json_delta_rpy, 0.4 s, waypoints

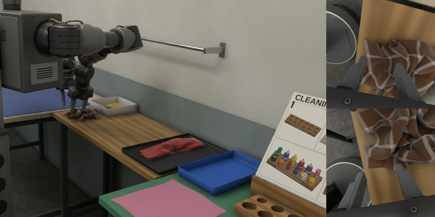R 428 66 68, 9 30 -95, 96 -29 0, 50. L 472 177 68, -4 -14 -99, 96 -29 0, 47. Base. Camera -816 -1270 598, 80 54 -27, 57 -82 5

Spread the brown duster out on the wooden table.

{"right": {"position": {"x": -6.9, "y": 6.8, "z": -19.3}, "rotation": {"roll": 3.1, "pitch": -0.8, "yaw": 0.0}, "grip": 0.38}, "left": {"position": {"x": -9.0, "y": 6.7, "z": -17.1}, "rotation": {"roll": -3.1, "pitch": 0.8, "yaw": 0.0}, "grip": 0.32}}
